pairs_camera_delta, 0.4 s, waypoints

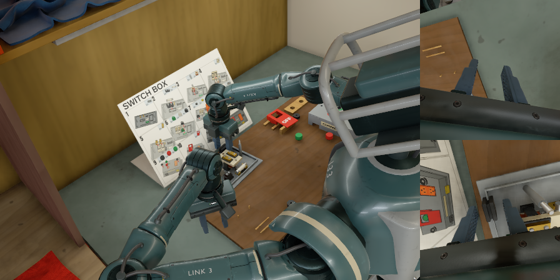R 45 25 1388, 12 76 64, 74 36 -56, 42. L 12 208 1017, 12 75 65, -95 26 -14, 39. Base. Camera 957, -12 -76 -64

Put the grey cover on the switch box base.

R: position x=+9 y=-48 z=-40 rotation rx=-0.6 ry=-4.4 rz=-3.7 | base forward=+0 left=+0 turn_left=+0.0
